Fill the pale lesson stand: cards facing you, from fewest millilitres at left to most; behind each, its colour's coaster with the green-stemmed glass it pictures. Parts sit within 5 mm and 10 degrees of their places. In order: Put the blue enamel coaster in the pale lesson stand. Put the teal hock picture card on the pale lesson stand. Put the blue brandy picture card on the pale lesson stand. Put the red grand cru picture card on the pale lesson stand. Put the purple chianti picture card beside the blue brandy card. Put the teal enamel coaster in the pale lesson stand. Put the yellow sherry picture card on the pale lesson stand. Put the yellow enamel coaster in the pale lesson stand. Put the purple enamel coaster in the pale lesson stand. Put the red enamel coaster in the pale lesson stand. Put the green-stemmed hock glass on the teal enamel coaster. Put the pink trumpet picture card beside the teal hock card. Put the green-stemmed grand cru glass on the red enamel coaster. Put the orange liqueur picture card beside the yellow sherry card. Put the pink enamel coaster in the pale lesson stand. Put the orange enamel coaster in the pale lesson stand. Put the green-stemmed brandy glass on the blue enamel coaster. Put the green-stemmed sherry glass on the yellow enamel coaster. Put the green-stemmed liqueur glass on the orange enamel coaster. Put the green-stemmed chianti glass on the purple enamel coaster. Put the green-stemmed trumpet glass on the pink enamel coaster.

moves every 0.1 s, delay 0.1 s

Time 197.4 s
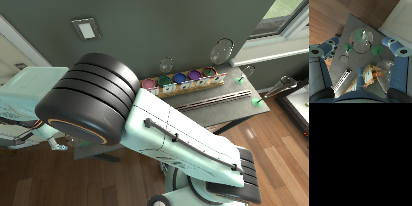C562 R402637289500600499478501598113t500436647i556532647m444532646e478539273 E486562

hold
hold
hold
R500506502
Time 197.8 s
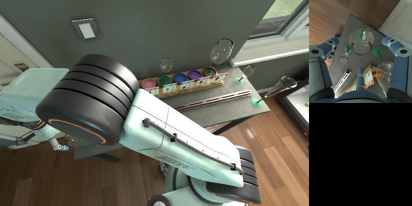C562 R401638289500600499478501598113t500436647i556532647m444532646e478539273 E486562

R500513503
R499521503
R499526501
R500528500
